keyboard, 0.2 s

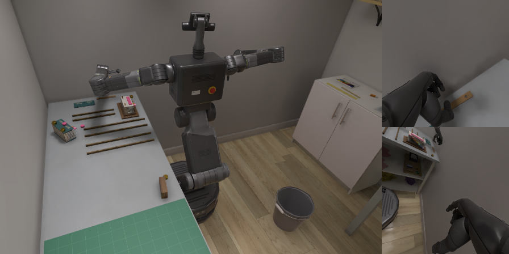R 291 845 1757, 0 100 0, -96 0 29, 59, tips 15 -4 124, 15 97 125, 6 43 74, -10 40 66, -22 39 59. L -560 913 1617, -1 100 1, 38 2 -92, 13, tips 17 -27 106, 17 -67 108, 6 -43 74, -10 -40 66, -22 -39 59. Base. Camera 1811, 4 61 80, 100 -6 0

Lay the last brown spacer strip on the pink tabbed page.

L> f19
